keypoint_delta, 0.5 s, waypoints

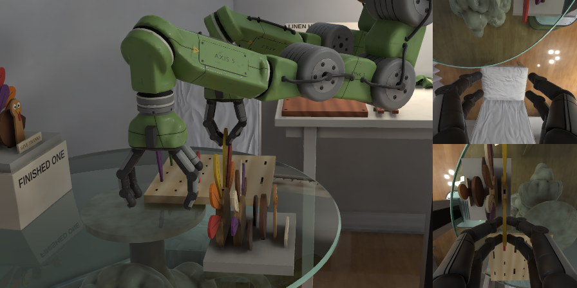R 7 416 1262, -2 100 -6, -99 -1 13, 0, tips 18 -8 146, 18 8 146, -18 7 146, -18 -9 146. L -105 392 888, 0 100 0, 99 0 -15, 79, tips 18 48 147, 18 -47 147, -18 -47 147, -18 47 147. Base. Camera 651, -1 32 95, 100 3 0

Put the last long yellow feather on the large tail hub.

R499508497505501499496501500t500503498i500495498m500494498r500506498 L500500500505500499496500501t500499500i500499500m500500500r500500500 B500500500
